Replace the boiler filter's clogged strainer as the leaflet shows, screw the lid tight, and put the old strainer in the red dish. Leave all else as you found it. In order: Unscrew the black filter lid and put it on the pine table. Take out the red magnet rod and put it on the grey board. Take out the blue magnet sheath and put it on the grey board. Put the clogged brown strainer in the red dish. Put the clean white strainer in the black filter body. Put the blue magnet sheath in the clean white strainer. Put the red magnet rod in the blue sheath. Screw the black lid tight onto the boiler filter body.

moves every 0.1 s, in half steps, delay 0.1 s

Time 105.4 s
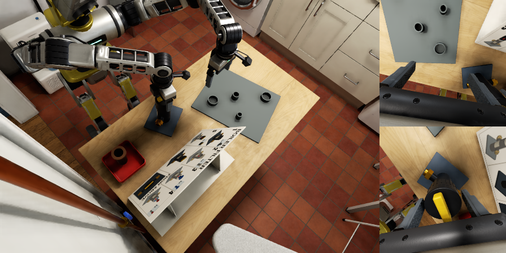C563 R492702374500600500552500415077e421638371 L545687397500600500434500425110e520646463

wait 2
R500500500500456500500
R500500500500412500500
R502500499500394500500
R501502502500394500500
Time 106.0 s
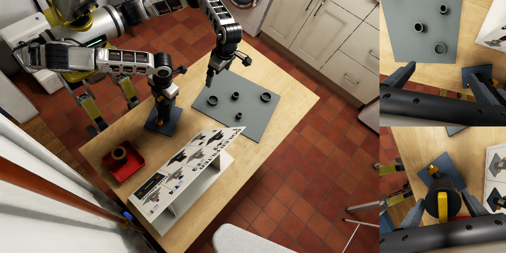C563 R492702374500600500582500443077e421639369 L545687397500600500434500425110e520646463

R501500502500394500500
R500500500500394500500
R500500500500394500500
R500500500500394500500
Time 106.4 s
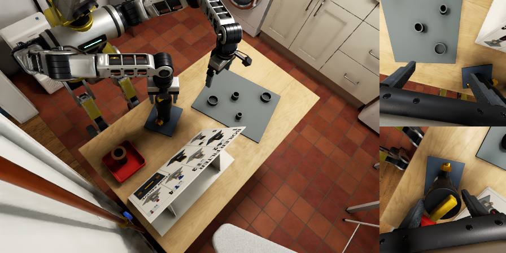C563 R493702374500600500598500518077e421643365 L545687397500600500434500425110e520646463

R500500500500394500500
R500500500500394500500
R500502500500392500500
R500500500500392500500e501510492
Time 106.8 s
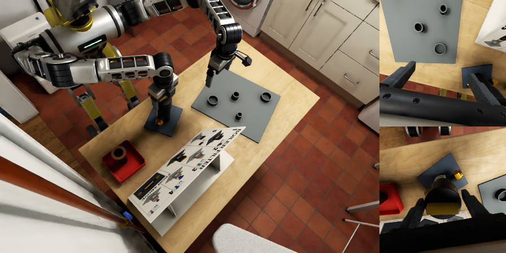C563 R493702374500600500556500583077e422647362 L545687397500600500434500425110e520646463

R500500500500394500500
R500500500500394500500
R500502500500394500500
R500500500500394500500
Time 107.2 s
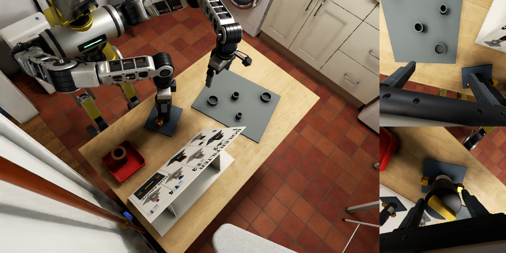C563 R493702374500600500480500598077e422649360 L545687397500600500434500424110e520646463

R500500500500394500500
R500500500500394500500
R500500500500394500500
R500500500500392500500
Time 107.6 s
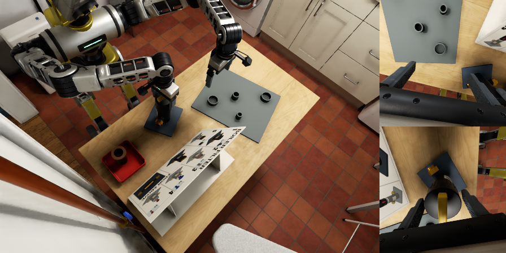C563 R493702374500600500417500555077e422653358 L545687397500600500434500425110e520646463

R500500500501392502500
R500500500501394502500e503506500
R500500500500394500500
R500500500500400500500
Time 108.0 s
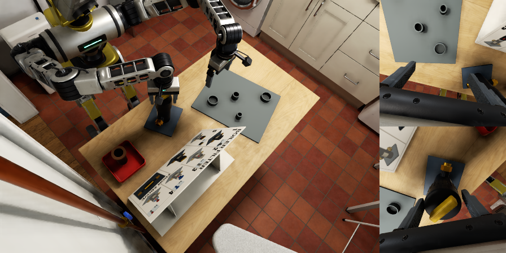C563 R493702374500600500401500489077e423655357 L545687397500600500434500425110e520646463

R500500500500438500500
R501500502500478500500
hold
R500500500500500500460
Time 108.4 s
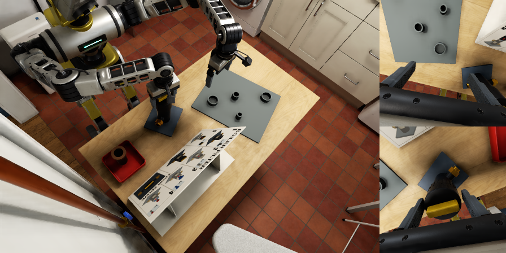C563 R493702374500600500417500444077e423656357 L545687397500600500434500425110e520646463

R500500500500500500460
R500500500500500500460
R500500500500500500490
R500500500500508500490
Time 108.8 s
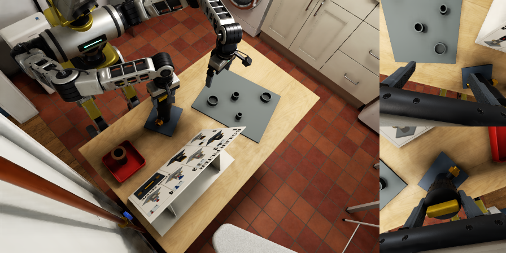C563 R493702374500600500417500444065e423656357 L545687397500600500434500425110e520646463

R500502500500544500490
R500502500500584500500
R500502500500602500500
R500502500500606500500
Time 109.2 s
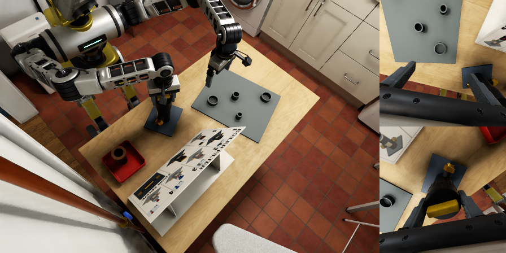C563 R493702374500600500402500483065e423656357 L545687397500600500434500425110e520646463

R500502500500606500500
R500502500500606500500
R500502500500608500500e497482508
R500502500500608500500
